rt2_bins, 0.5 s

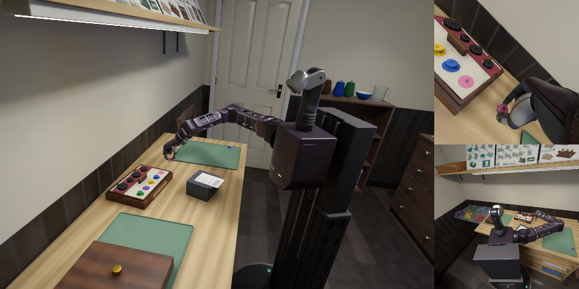R 506 -384 76, 0 0 -100, 93 -37 0, 7, tips 13 25 104, 13 53 105, 6 37 56, -9 35 50, -18 34 45. Base. Camera 566 743 669, -24 -88 -41, -97 22 8

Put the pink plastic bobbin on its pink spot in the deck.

0 160 183 128 128 128 128 255 128 128 128 128 128 128 128 128 128 128 128 128 128 128 128 128 128 128
